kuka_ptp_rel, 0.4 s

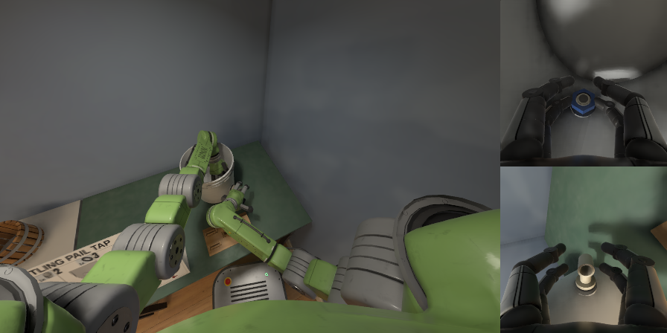R joints -48 -13 28 81 102 103 47, 476 -29 74, 64 -37 -68, -57 36 -74, 52, tips 18 -34 147, 18 34 147, -18 33 146, -18 -34 147. L joints -10 42 17 20 149 128 -63, 534 52 66, -43 -18 -89, 82 -50 -29, 27, tips 18 21 147, 18 -21 146, -18 -23 147, -18 23 147. Torso joints 718. Base. Camera 106 -11 814, 57 -9 -82, -15 -99 0

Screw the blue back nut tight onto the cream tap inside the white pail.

R: PTP_REL {A1 0.12, A2 0.05, A3 -0.25, A4 -0.09, A5 0.18, A6 -0.40, A7 0.32}
R: GRIP(44.3)
R: SET_thumb({thumb_x 0.0, thumb_y 6.2, thumb_z 0.0})
R: SET_index({index_x 0.0, index_y -5.5, index_z 0.0})
R: SET_middle({middle_x 0.0, middle_y -4.8, middle_z 0.0})
R: SET_ring({ring_x 0.0, ring_y 6.5, ring_z -0.2})
L: GRIP(26.9)
